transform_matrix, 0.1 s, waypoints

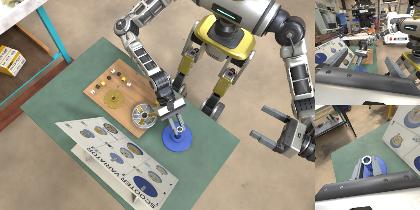R 501 75 95, 35 71 -61, 90 -44 -1, 23. L 403 283 307, 1 -100 -7, -96 1 -29, 110. Base. Camera 794 141 1002, -34 -20 -92, -56 83 3
right matrix: 0.275 0.896 0.350 0.501 0.542 -0.445 0.713 0.075 0.794 -0.006 -0.607 0.095; gripper: 0.023
left matrix: -0.295 -0.955 0.006 0.403 -0.068 0.015 -0.998 0.283 0.953 -0.295 -0.070 0.307; gripper: 0.110
base: 0.000 0.000 0.000

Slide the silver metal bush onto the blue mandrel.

right matrix: 0.275 0.896 0.350 0.501 0.542 -0.445 0.713 0.075 0.794 -0.006 -0.607 0.080; gripper: 0.000
left matrix: -0.295 -0.955 0.006 0.402 -0.068 0.015 -0.998 0.284 0.953 -0.295 -0.070 0.307
